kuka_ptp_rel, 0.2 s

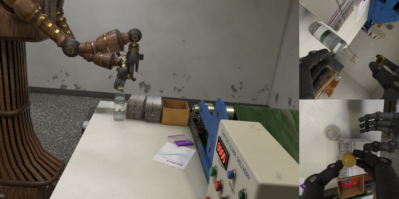R joints 42 -7 69 7 -111 -82, 657 -124 275, -2 20 -98, 1 98 20, 23, tips 0 -20 145, 23 17 147, 0 21 147, -23 78 145. L joints 26 -7 57 66 -80 116, 607 -49 201, 8 -94 -33, 52 -24 82, 86, tips 0 52 145, 23 -51 147, 0 -51 147, -23 -51 147. Torso joints 897. Camera 728 -1691 662, 3 95 -32, 100 0 8

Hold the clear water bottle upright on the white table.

R: PTP_REL {A1 -1.53, A2 -1.85, A3 2.97, A4 -6.09, A5 -1.34, A6 -22.18}
R: GRIP(8.3)
L: PTP_REL {A1 -0.98, A2 -0.74, A3 -2.02, A4 1.65, A5 1.65, A6 15.06}
L: GRIP(86.1)
